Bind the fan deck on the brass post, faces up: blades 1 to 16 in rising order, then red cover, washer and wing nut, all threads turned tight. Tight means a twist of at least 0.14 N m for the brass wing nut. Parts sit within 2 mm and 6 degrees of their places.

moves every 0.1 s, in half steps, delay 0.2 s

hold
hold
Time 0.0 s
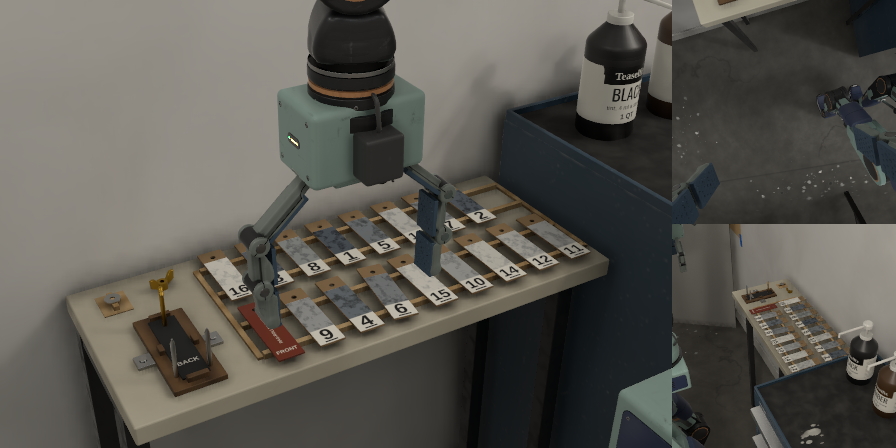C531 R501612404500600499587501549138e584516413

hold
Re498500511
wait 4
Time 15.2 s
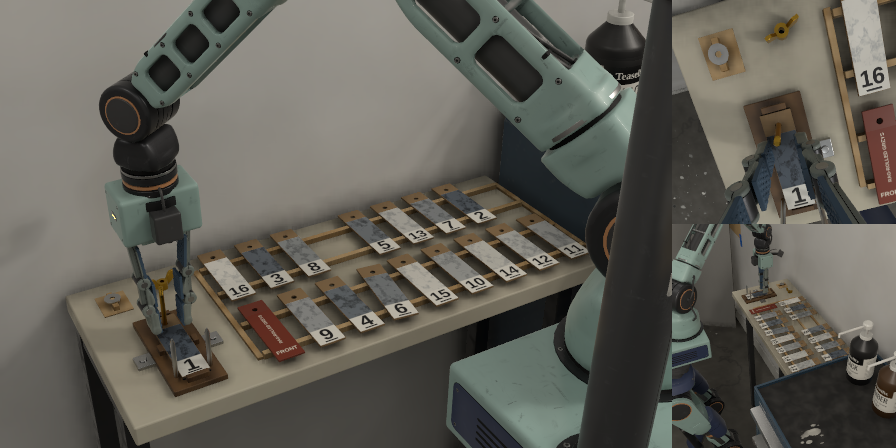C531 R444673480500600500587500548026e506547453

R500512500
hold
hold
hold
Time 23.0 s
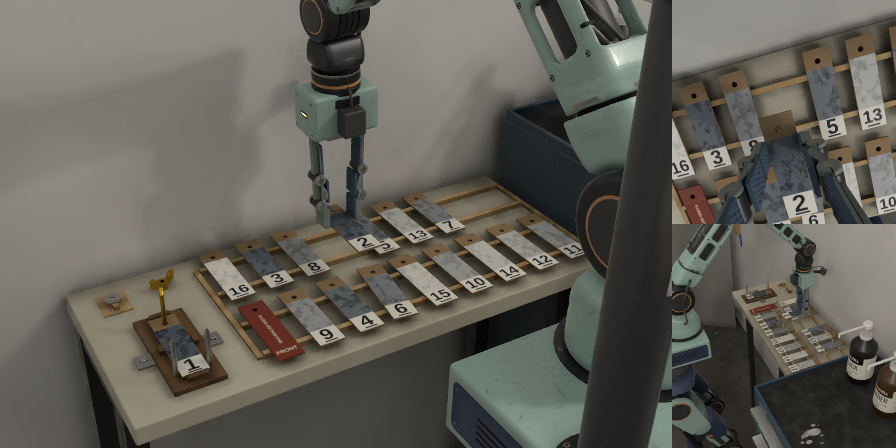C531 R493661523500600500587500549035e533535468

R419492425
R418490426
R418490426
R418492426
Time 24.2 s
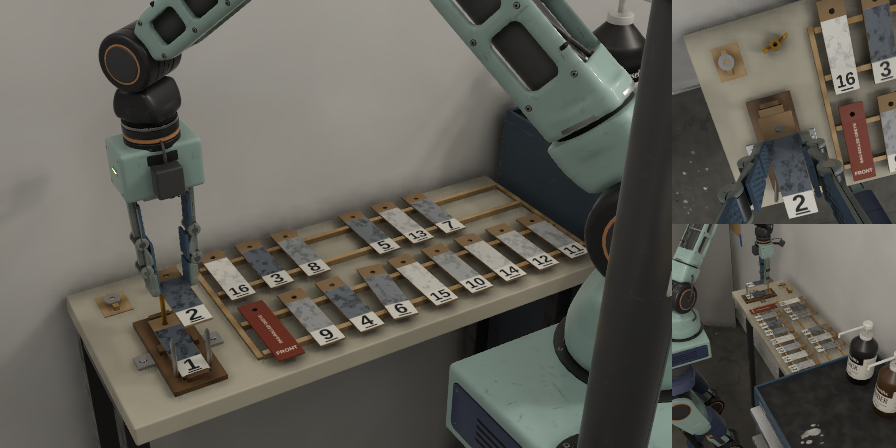C531 R445659481501600500587500549035e511540451

R500500500
hold
R500502500
R500504500500502500500
R500508500
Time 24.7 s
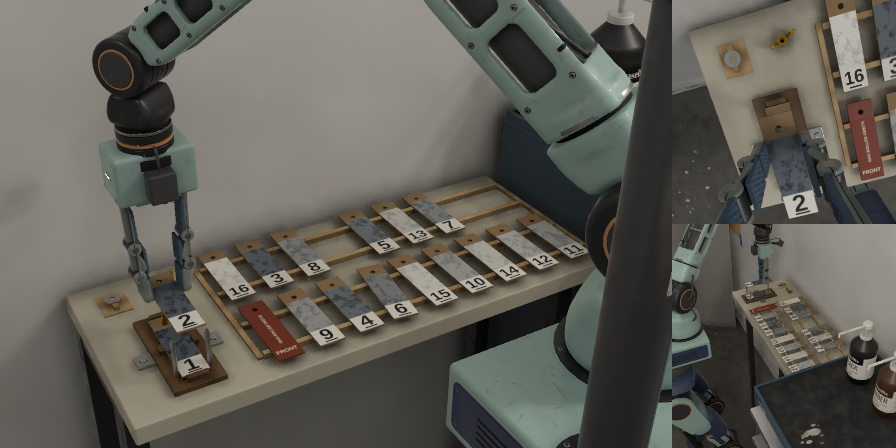C531 R444660480500600500587500549035e511541451

R500512500
R500512500
R502512501
R500510500
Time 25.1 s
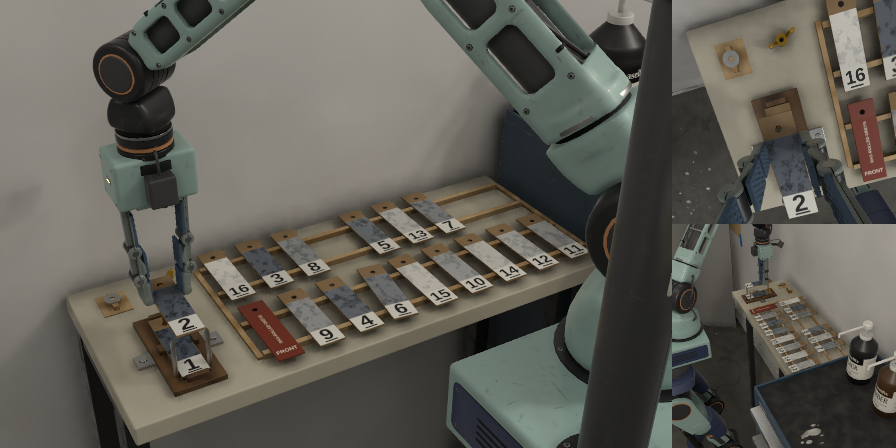C531 R444662480500600500588500548035e510541451

R500510500
R500510500
R500508500
hold
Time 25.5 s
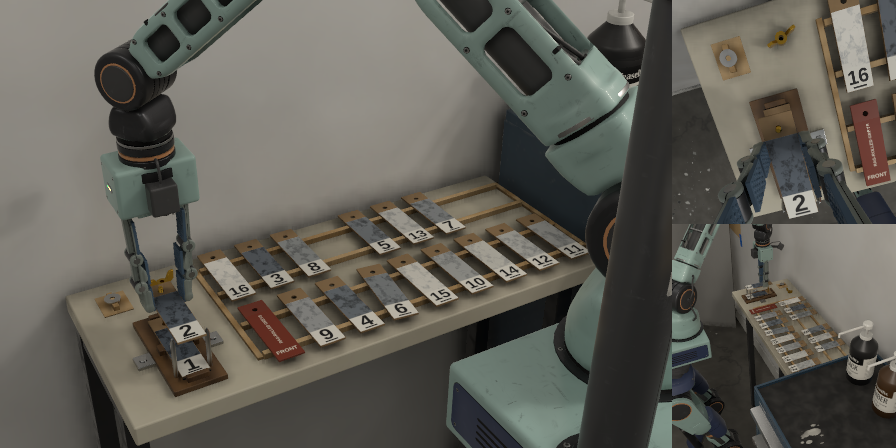C531 R444664480500600500588500548035e509542452

hold
hold
R500512500
R500526500
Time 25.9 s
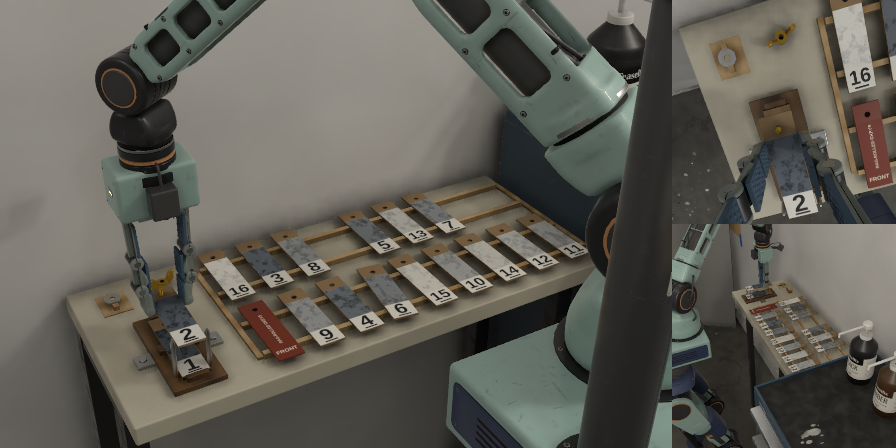C531 R444665480500600500588500548035e509543452

R500538500
R500540500502500501500
R500536500
R500526500
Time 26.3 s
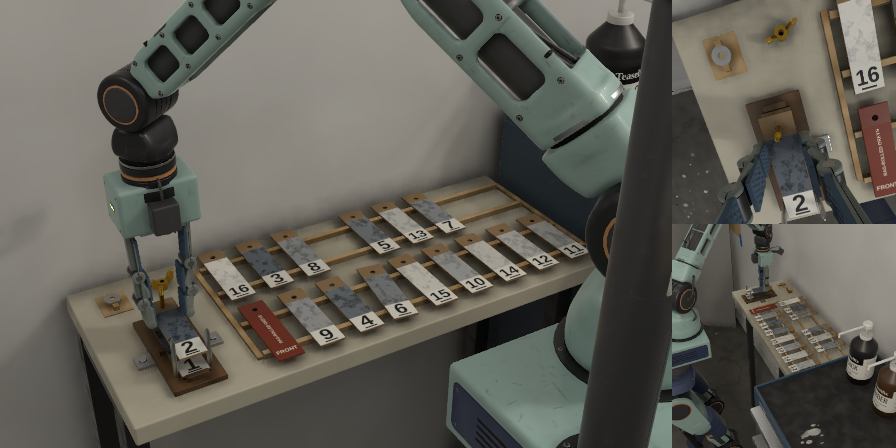C531 R444673480500600500588500548035e506546453

R500514500
hold
hold
R500502500500500500510
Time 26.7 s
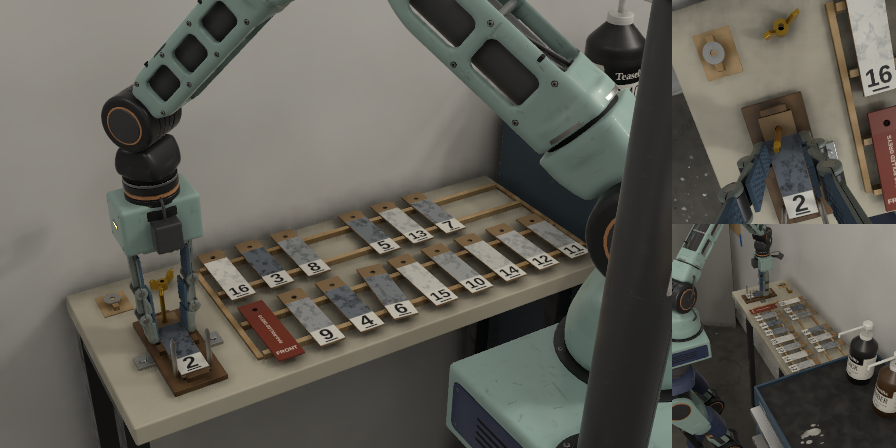C531 R444675480500600500588500548035e505548453

R500502500500500500509
R500500500
hold
R500496500
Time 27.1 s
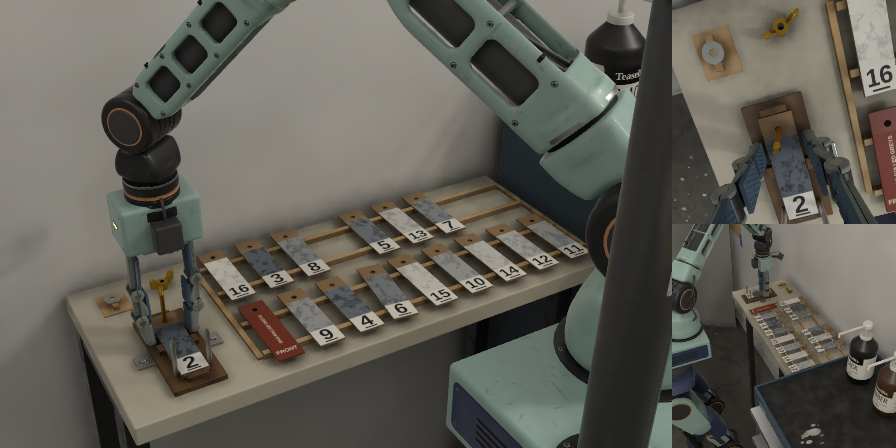C531 R444676480500600500588500548044e505548453

R500482500
R500464500
R504440501
R510424506
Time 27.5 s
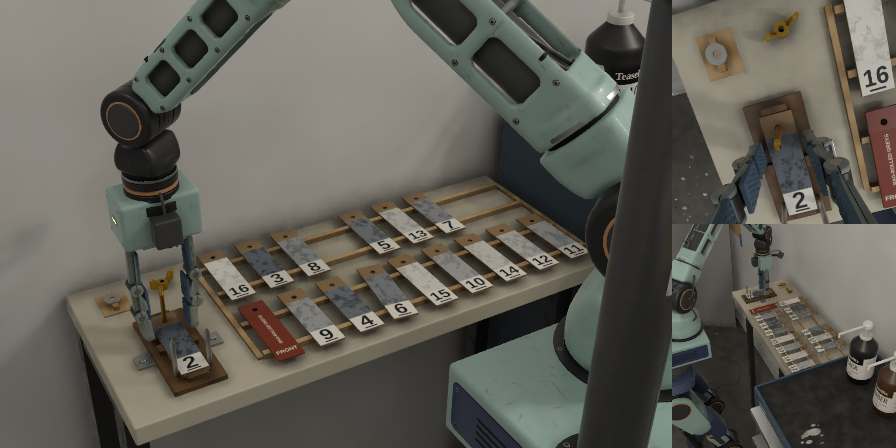C531 R444672480500600500588500548044e506546453

R533436520
R553458540
R558486564
R550504580
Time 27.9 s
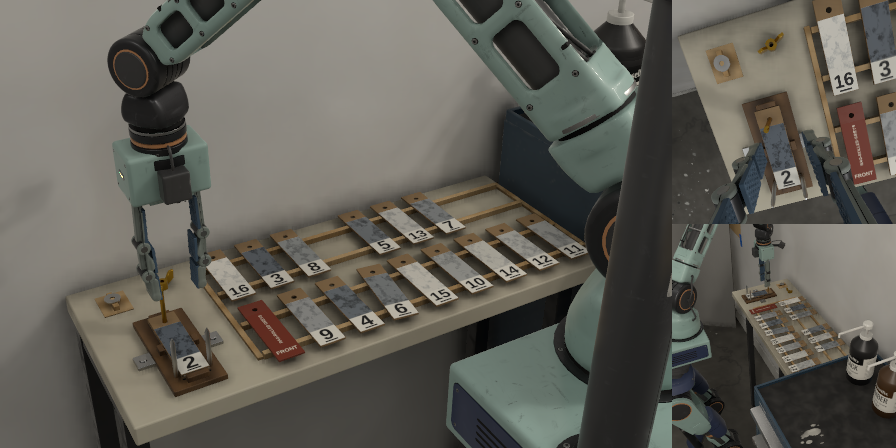C531 R452658487499600500588500548044e515538452

R542514589
R536516592
R535518591
R533526587500498500500
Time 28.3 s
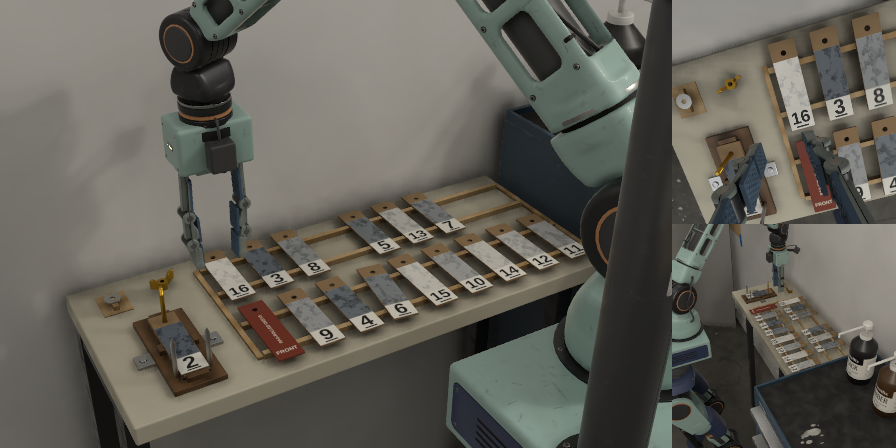C531 R460660504500600500588500548044e518540461

R531534580
R526540568
R519538545
R513532527
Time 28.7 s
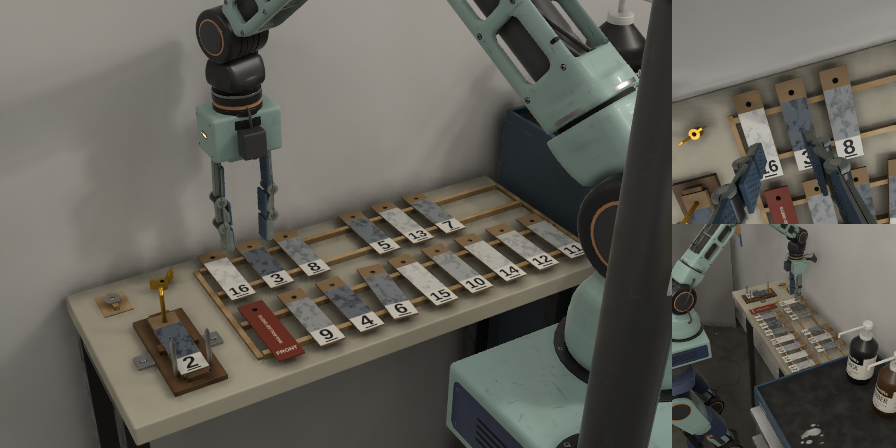C531 R467667521500600499587501549044e519547472

R505516512
hold
hold
hold
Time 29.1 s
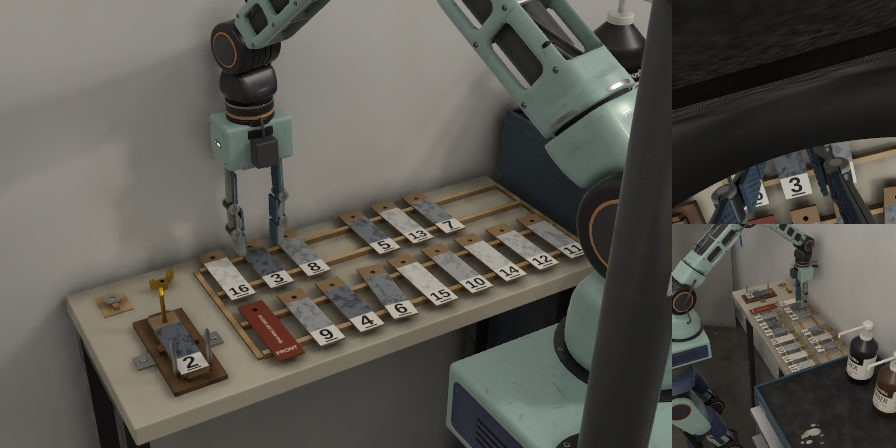C531 R469672525500600500587500549044e519550475

R495510506
R492520512
R494526510
R496522505
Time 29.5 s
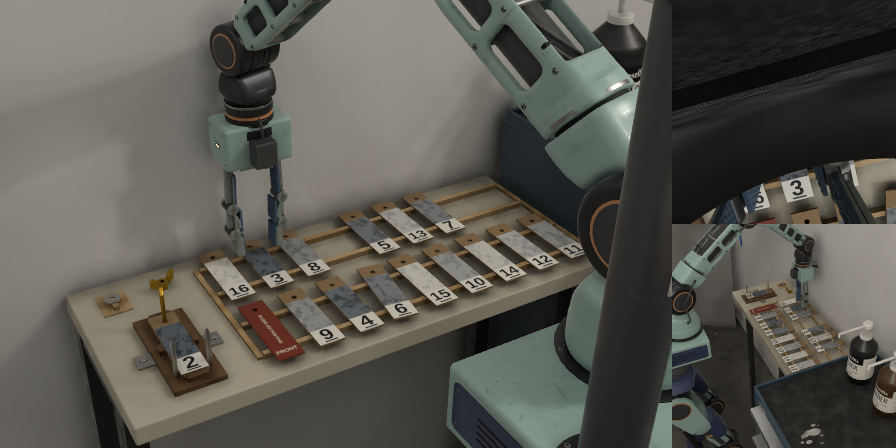C531 R468674526500600500587500549044e518552476

R500514500
R500504500
hold
hold
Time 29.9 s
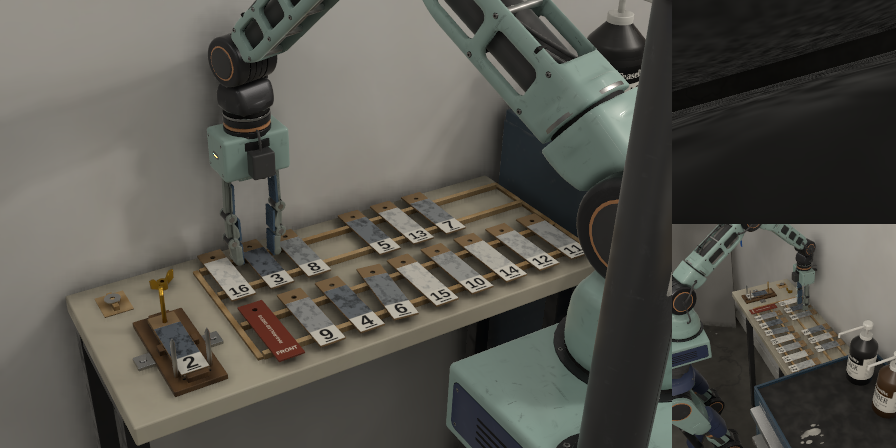C531 R467677527499600500587500549044e517554477

R500500500501500498482
hold
hold
hold
hold
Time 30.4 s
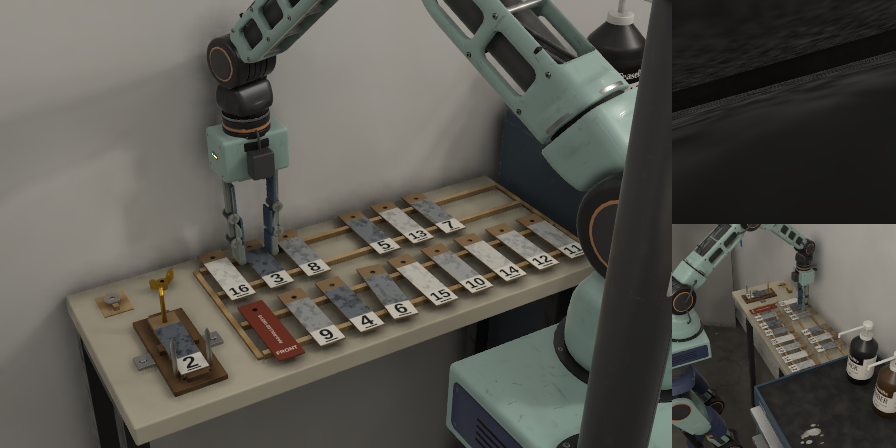C531 R467677527500600501587500549035e517554476

hold
R500490500
R501472498
R498450487
R492432467
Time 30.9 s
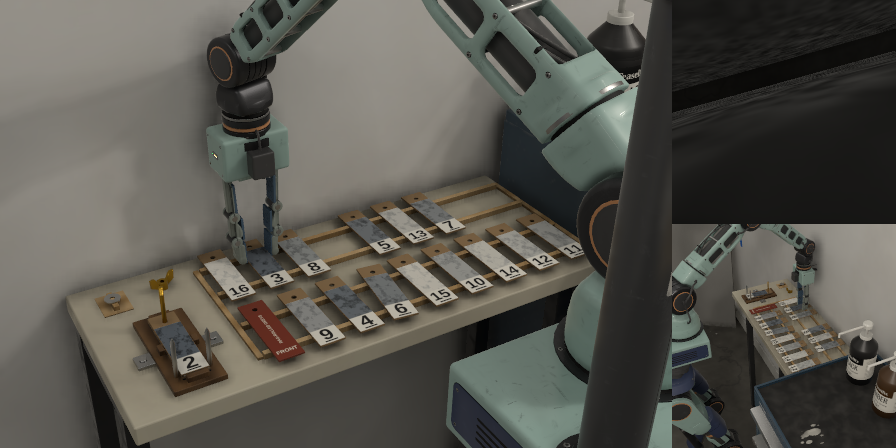C531 R467675527500600501587500549035e517552476

R484434442
R479454418
R475476404
R472484401
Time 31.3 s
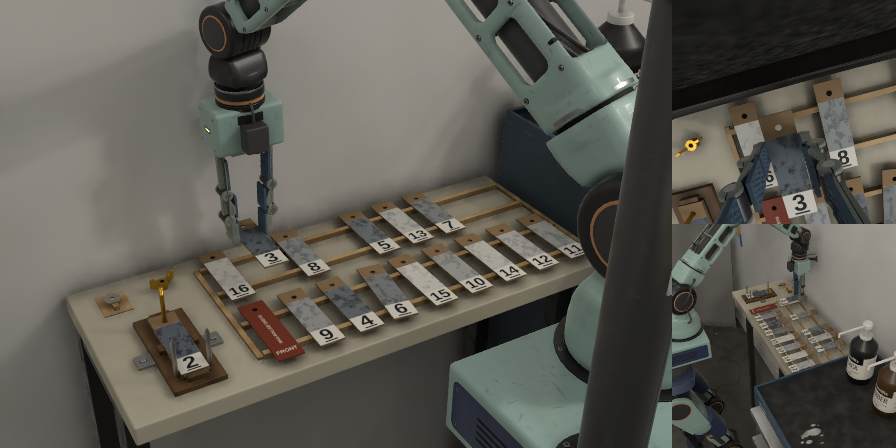C531 R465662517500600501587500549035e520542466

R466486399
R458490405497502500500
R446494413
R437500429
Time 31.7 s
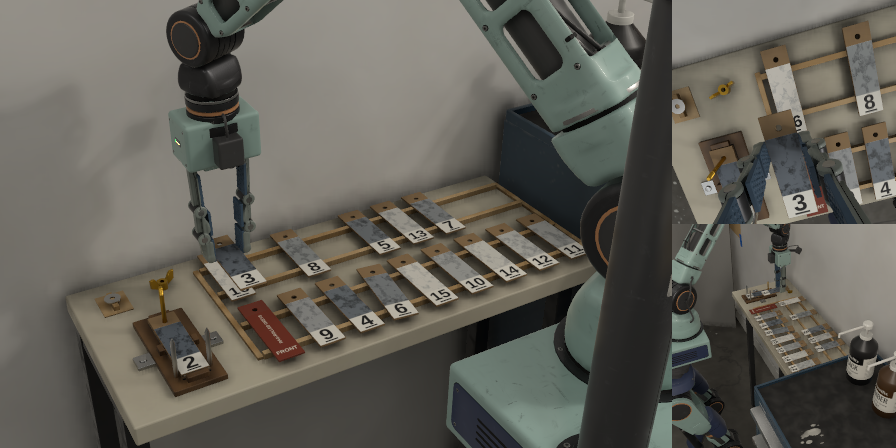C531 R458658496500600501587500548035e518537455

R442506447500500500500
R458510466
R476510482
hold
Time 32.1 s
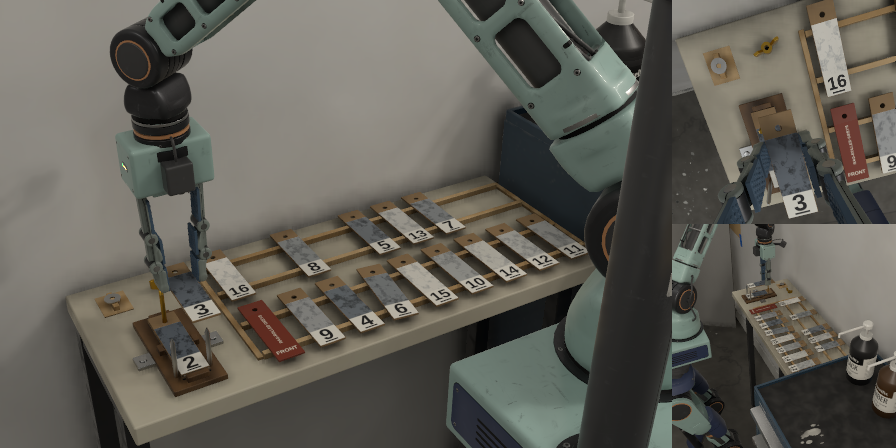C531 R446659481501600500588499548035e511540450

hold
hold
hold
hold
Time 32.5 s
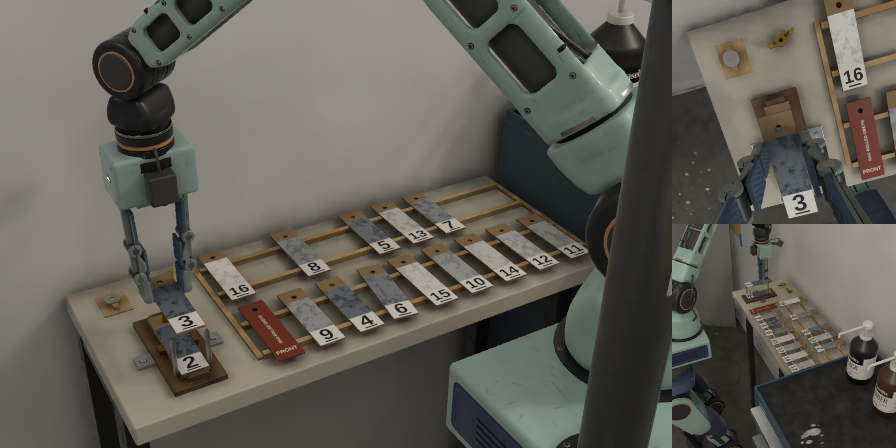C531 R444660480500600500588500548035e511540450

R499504502
R499508502
R500510500
R500512500
R500512500
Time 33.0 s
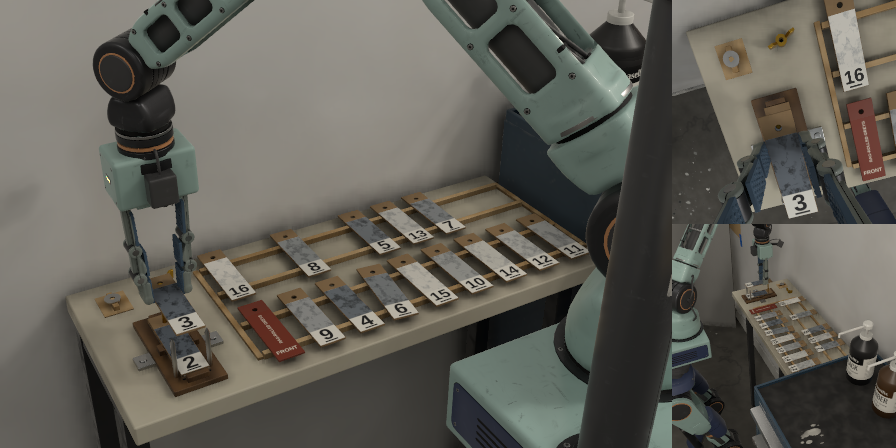C531 R444661480500600500588500548035e510541451

R500512500
R500510500
R500510500
hold
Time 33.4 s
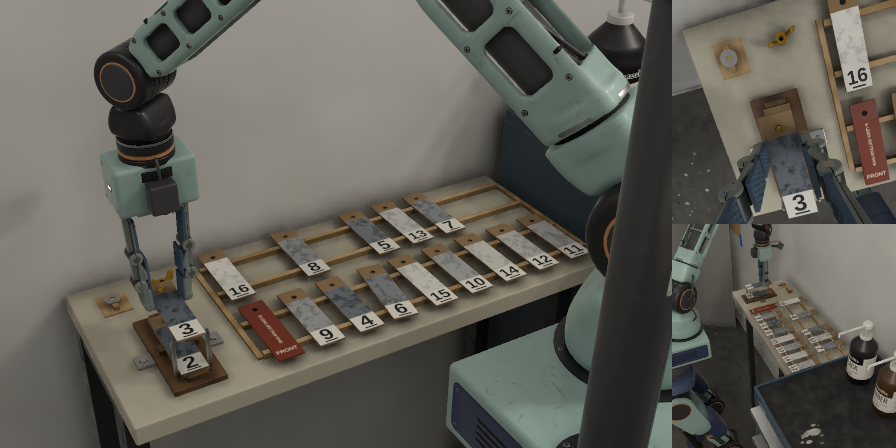C531 R444664480500600500588500548035e509542451

R500502500
hold
hold
R500514500
R500526500
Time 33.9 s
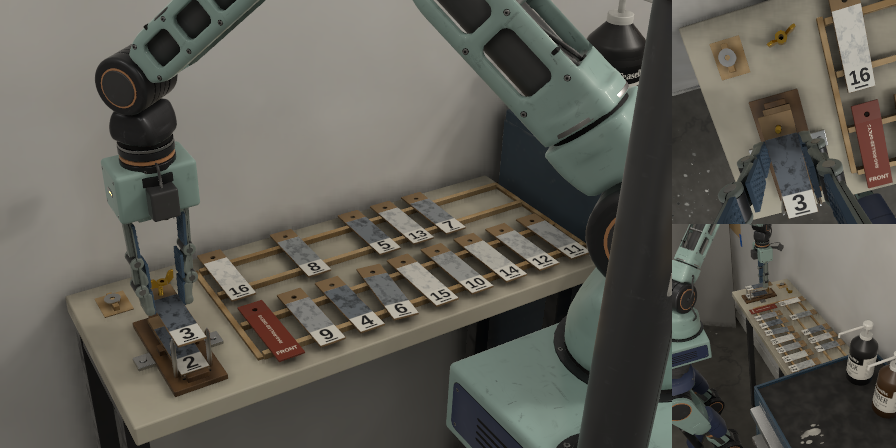C531 R444665480500600500588500548035e509542451

R500536500
R500536500
R500532500
R500524500
